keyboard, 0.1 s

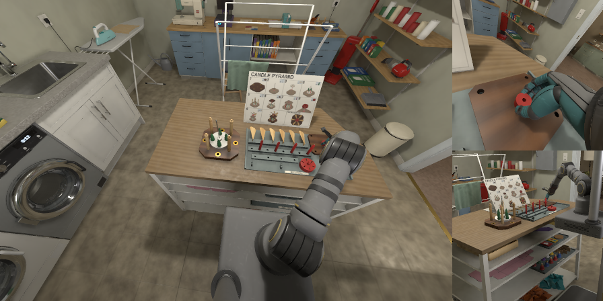R 568 676 537, -15 93 35, 92 0 39, 23, tips 13 21 104, 21 56 105, 5 57 105. Base. Camera 709, 0 81 58, 100 0 0

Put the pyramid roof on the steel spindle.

> a1 r12 w1 x15 thumb 0 -2 1
